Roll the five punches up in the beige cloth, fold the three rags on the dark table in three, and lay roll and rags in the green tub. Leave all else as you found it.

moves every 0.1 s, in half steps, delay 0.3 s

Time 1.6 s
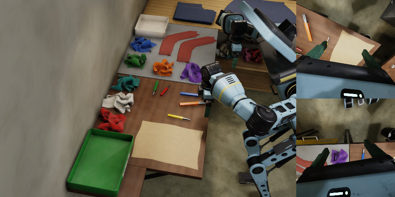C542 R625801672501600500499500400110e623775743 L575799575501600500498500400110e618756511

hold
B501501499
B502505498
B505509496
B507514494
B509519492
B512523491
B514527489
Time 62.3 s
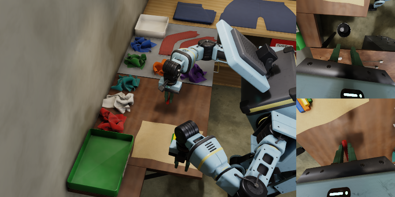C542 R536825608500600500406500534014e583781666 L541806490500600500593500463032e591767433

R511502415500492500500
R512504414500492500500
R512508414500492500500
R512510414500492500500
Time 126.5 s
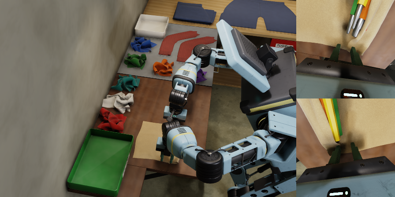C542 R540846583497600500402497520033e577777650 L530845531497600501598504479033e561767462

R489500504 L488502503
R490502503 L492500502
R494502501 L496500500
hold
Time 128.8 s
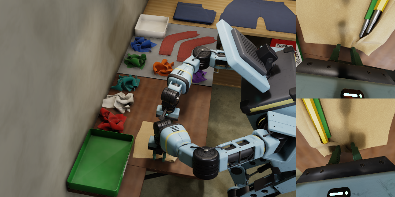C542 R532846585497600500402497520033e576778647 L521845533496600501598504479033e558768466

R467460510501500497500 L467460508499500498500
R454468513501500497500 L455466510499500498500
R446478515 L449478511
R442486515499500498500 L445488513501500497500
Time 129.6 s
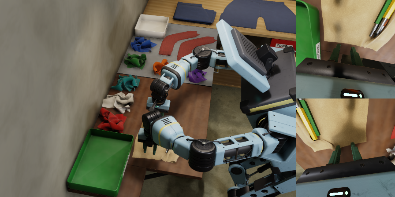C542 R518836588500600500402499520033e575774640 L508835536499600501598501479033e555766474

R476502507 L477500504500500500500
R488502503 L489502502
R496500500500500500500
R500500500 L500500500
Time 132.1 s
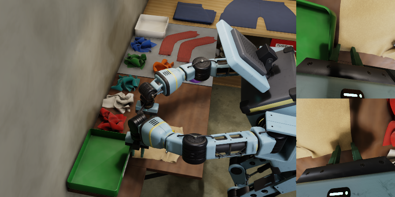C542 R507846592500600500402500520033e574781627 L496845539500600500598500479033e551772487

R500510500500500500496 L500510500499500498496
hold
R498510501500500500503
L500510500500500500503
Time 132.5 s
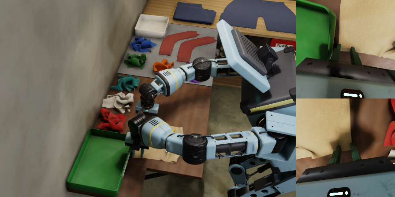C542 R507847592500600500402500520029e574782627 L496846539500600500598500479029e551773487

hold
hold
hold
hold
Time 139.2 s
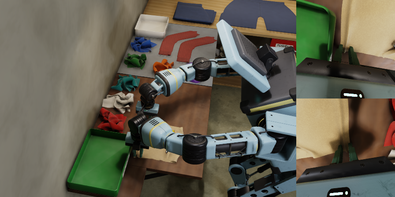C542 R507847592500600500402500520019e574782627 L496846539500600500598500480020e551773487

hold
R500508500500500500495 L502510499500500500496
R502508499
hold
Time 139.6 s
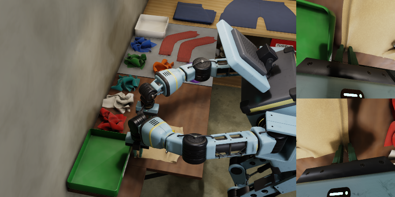C542 R507847592501600500402501520016e574782627 L496846539500600500598500480015e551773487

R500510500 L502510499
R500510500499500498497 L503510498499500498497
R503508501499500498506
L501510497499500498503
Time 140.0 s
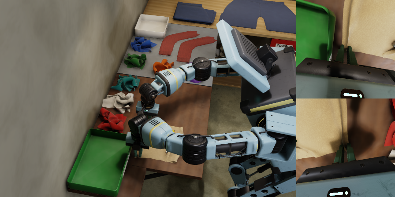C542 R507847592500600500402500520011e574782628 L496846539500600500598500480011e551773487

R500510500502500499500
R500510500502500499497 L502510499499500498497
hold
L502510499500500500505
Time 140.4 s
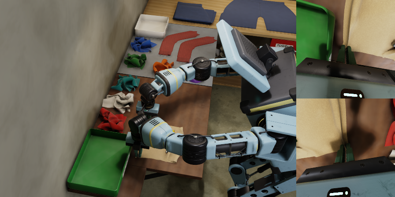C542 R508847592501600499402501520007e574782628 L497846539500600500598500480008e551773487

R503508501
hold
R500508500500500500505
R498510501 L501510497499500498497
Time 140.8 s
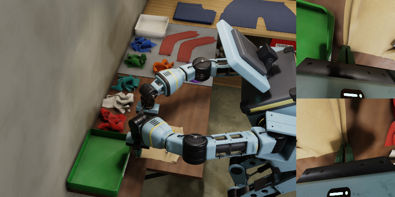C542 R508847592501600500402501520007e574782627 L497846539500600500598500479004e551773487

hold
L501510497499500498505
R500508500
hold
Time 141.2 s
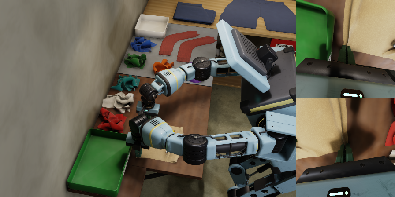C542 R508847592500600500402500520004e574782628 L497846539500600500598500479002e551773486

hold
R498510501
hold
hold
R500508500
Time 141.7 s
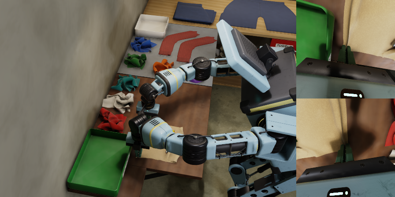C542 R508847592501600500402500520004e574782628 L497846539500600500598500479004e551773486

L502512499
hold
R498510501 L501510497
hold
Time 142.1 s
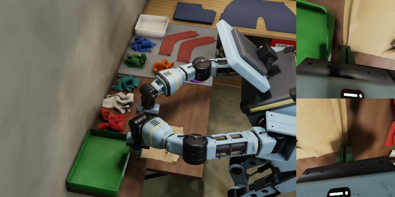C542 R508847592501600500402500520004e574782628 L497846539500600500598500479004e551773486

hold
hold
R500508500
hold
hold
R500510500
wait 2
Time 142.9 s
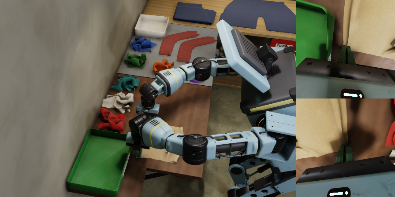C542 R508847592500600500402500520004e574782628 L497846539500600500598500479004e551773486

hold
hold
R498508501 L499512498
hold
R500510500 L501510497
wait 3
R498508501
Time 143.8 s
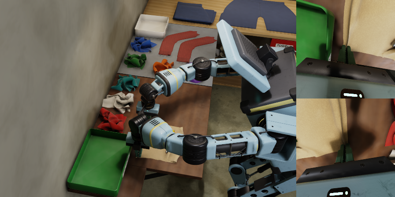C542 R508847592500600500402500520004e574782628 L497846539500600500598500479004e551773486

hold
hold
R500510500
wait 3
R500508500
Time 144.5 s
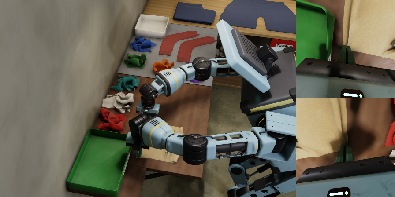C542 R508847592500600500402500520004e574782628 L497846539500600500598500479004e551773486

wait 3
R498510501
hold
hold
R500508500499500498497 L502512499499500498497
hold
R500510500500500500500 L502510499
hold
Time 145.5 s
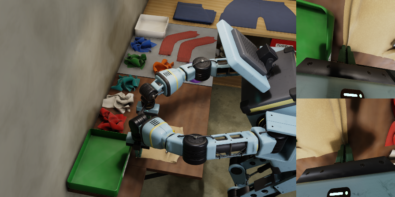C542 R508847592501600500402501520004e574782628 L497846539500600500598500479004e551773486

hold
R500508500
R500508500500500500504 L501510497500500500504
hold
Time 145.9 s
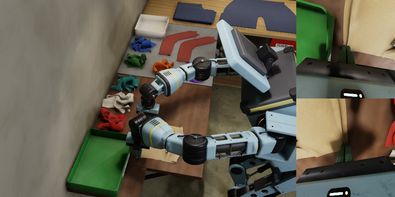C542 R508847592501600500402501520002e574782628 L497846539500600500598500479002e551773487

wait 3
R503498501 L503500498
R506486499 L508488498
R511468496 L511472498
R518456494 L515458498501500502500
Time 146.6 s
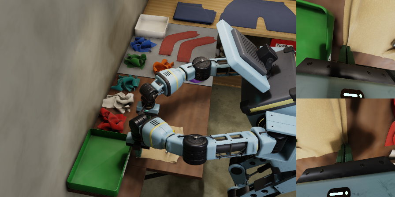C542 R508847592500600500402500520002e574782629 L497846539500600500598500479002e551773486

R519454496501500502500 L519454496502500503500
R521458497500500504500 L520458495501500506500
R523460496501500506500 L523460496501500506500
R526462494501500506500 L526460494501500506500
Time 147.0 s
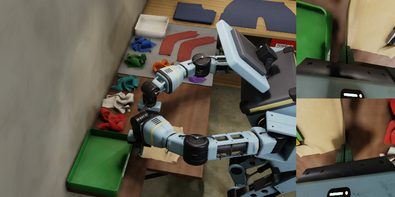C542 R510841591500600500402500520002e574778633 L499840539500600500598500479002e552770483

R528462493502500508500 L529462495501500506500
R531466493502500508500 L531466493502500508500
R533468492502500508500 L533470492502500508500
R536470490501500509500 L535472493502500508500e519478468
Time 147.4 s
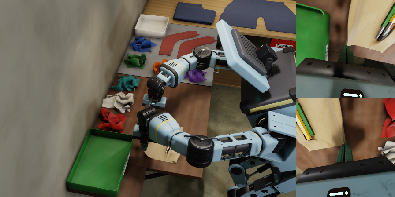C542 R516831590495600501402495520002e575771642 L505830537494600501598506479002e555763475

R539476491501500509500 L538476494502500508500e520476470
R540480493502500508500 L540480493501500509500e520484467
R542484492502500508500 L542484492502498508500
R543488491502500508500 L543486491502500508500
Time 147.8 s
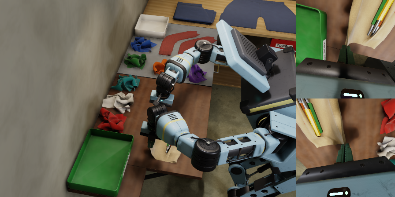C542 R522825588489599502403489520002e577767647 L511825536489599503597512479002e558760469

R545492490502500508500 L545490490502500508500
R545494490502500508500 L545494490501500509500
R543498491501500506500 L543498491502500508500
R545502490501500506500 L543504491502500508500
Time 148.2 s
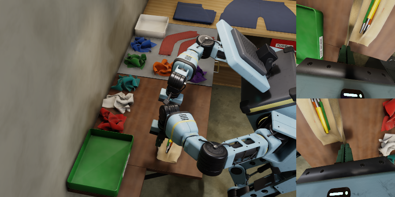C542 R532821586481598504404481520002e579762652 L522820534481598504596519480002e564757460

R543508491502500508500 L543510491502500508500
R543514491502500508500 L544514493501500506500e516500479
R542520492501500506500 L542518492501500506500
R540524493500500504500e500498500 L540522493501500506500
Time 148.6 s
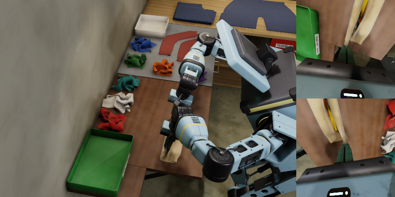C542 R541821584477597505405476520002e580761654 L530820532476597506595525480002e567758455

R535528493500500504500 L535530493500500504500
R533532492500500504500 L533534492500500504500
R530540492502500503500 L529538495
R526540494 L527540496501500502500
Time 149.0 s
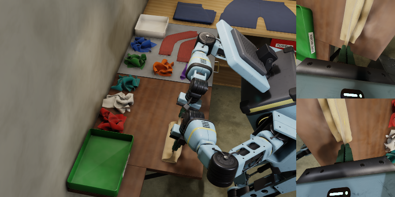C542 R551825583471596506407470520002e580761654 L540825530470595507593530481002e570760451

R525542495500500500500 L523542496
R520542495499500498500 L520542495499500498500
R516540495498500497500 L516540495
R511534498 L511534498501500497500
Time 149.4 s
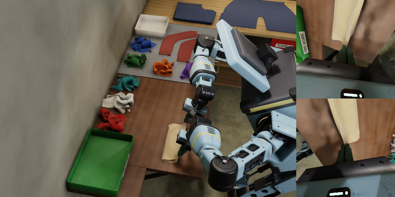C542 R557833581469595507407468519002e578765652 L546833529469595507593532481002e571764449

R507528500501500497500 L506526499501500497500e496506505
R504520500501500497500 L504520500499500498500
hold
R500502500
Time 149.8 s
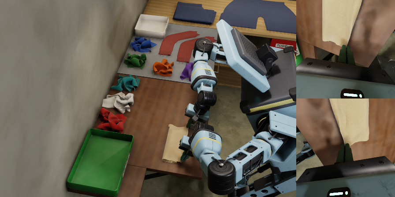C542 R560840580471595506407470520002e578769652 L549840528470595507593531481002e570767450

L499500498
hold
hold
hold
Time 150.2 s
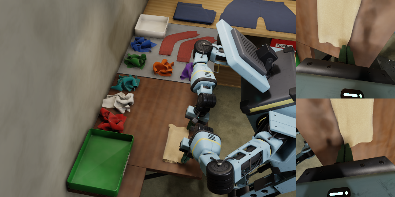C542 R561843580472596506406471520002e578771652 L550843528471595506593530481002e569768450

hold
R503500498499500498500 L504500500500500496500
R510500497498500497500 L511500498499500494500
R512500497500500496500 L512500497499500494500
R511500498500500496500 L511500498
R508500498 L508500498499500498500
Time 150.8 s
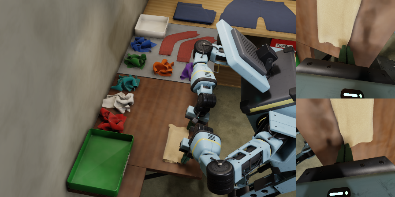C542 R561843580472596506406472520002e578771652 L550843528472596506594529480002e569768450

R506500499499500498510 L506500499499500498510
R504500500500500500506 L504500500500500500506
L500500500500500500500
L500500500
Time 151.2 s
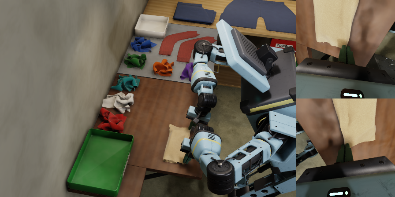C542 R563843580475597506405474520002e578772652 L552843527475597505595526480002e570768450

hold
L503500501
R503500498499500498500 L504500500499500498500
R506500499 L506500499
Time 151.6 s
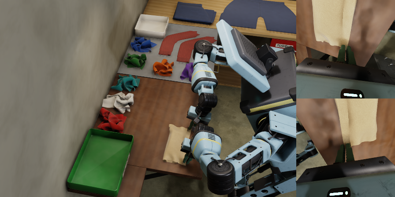C542 R564843580475597506405474520006e578772652 L553843527475597505595525480006e570768450

R508502498500500496500 L508500498501500497500
R511500498 L510500497500500496500
R512500497500500496500 L511500498500500496500
R511500498500500496500 L509500499500500496500
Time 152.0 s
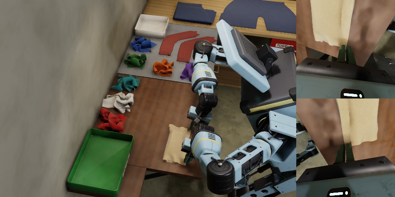C542 R565843580476597505405475520006e578772652 L554843527476597505595524480006e569768450

R508500498500500496500 L508500498500500496500
L505500497
R502500499
hold
